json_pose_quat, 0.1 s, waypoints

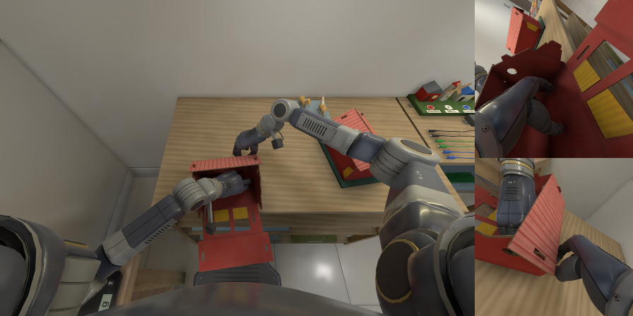R 470 -33 905, -16 -2 -99, 4 100 -3, 0, tips 14 44 122, 19 53 124, 6 61 125, -10 40 66, -21 39 60. L 372 21 865, 41 7 -91, -25 97 -4, 78, tips 7 -5 124, 21 -101 124, 6 -96 125, -10 -40 64, -21 -39 59. Base. Head 0 58. Camera 98 -1 1509, 53 0 -85, 0 -100 0
{"right": {"position": [0.470, -0.033, 0.905], "rotation": [0.078, -0.023, -0.997, 0.013], "gripper": 0.000, "thumb": [0.014, 0.044, 0.122], "index": [0.019, 0.053, 0.124], "middle": [0.006, 0.061, 0.125], "ring": [-0.010, 0.040, 0.066], "little": [-0.021, 0.039, 0.060]}, "left": {"position": [0.372, 0.021, 0.865], "rotation": [0.213, -0.129, 0.968, 0.007], "gripper": 0.078, "thumb": [0.007, -0.005, 0.124], "index": [0.021, -0.101, 0.124], "middle": [0.006, -0.096, 0.125], "ring": [-0.010, -0.040, 0.064], "little": [-0.021, -0.039, 0.059]}, "base": [0.000, 0.000, 0.000], "head": [0.001, 1.012]}

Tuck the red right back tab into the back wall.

{"right": {"position": [0.474, -0.036, 0.904], "rotation": [0.079, -0.004, -0.997, 0.011], "thumb": [0.023, 0.052, 0.119], "index": [0.020, 0.049, 0.122], "middle": [0.005, 0.060, 0.125]}, "left": {"position": [0.375, 0.030, 0.847], "rotation": [0.205, -0.131, 0.970, 0.028], "gripper": 0.082, "thumb": [0.015, 0.001, 0.125], "index": [0.024, -0.095, 0.126]}, "base": [0.000, 0.000, 0.001], "head": [0.002, 1.011]}
